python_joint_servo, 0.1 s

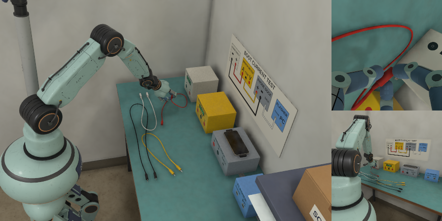R joints -31 46 97 34 -13 -28, 579 347 70, 60 27 -75, 70 27 66, 14, tips 0 -14 146, 15 9 145, -12 7 146. Torso joints 291. Base. Camera 220 -968 1119, 19 74 -65, 97 -23 2
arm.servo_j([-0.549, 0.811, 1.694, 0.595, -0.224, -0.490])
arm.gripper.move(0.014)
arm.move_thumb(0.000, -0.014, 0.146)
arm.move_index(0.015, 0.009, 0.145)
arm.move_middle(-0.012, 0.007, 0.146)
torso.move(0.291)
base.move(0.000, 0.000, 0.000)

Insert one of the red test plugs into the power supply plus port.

arm.servo_j([-0.568, 0.830, 1.683, 0.625, -0.278, -0.357])
arm.gripper.move(0.000)
arm.move_thumb(0.000, -0.010, 0.145)
arm.move_index(0.015, 0.008, 0.145)
arm.move_middle(-0.010, 0.002, 0.144)
